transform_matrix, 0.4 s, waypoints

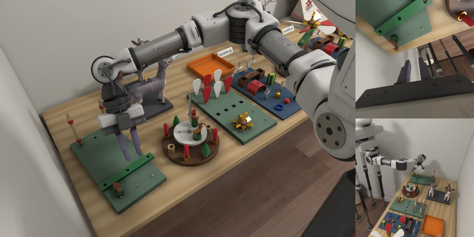R 507 356 154, -50 -5 -87, 11 -99 -1, 22. Base. Camera 43 370 679, 71 -22 -67, -33 -94 -4
matrix: 0.860 0.107 -0.498 0.507 0.096 -0.994 -0.048 0.356 -0.501 -0.007 -0.866 0.154; gripper: 0.022
base: 0.000 0.000 0.000

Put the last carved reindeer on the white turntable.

matrix: 0.799 0.384 -0.462 0.500 0.334 -0.923 -0.188 0.401 -0.499 -0.004 -0.867 0.125
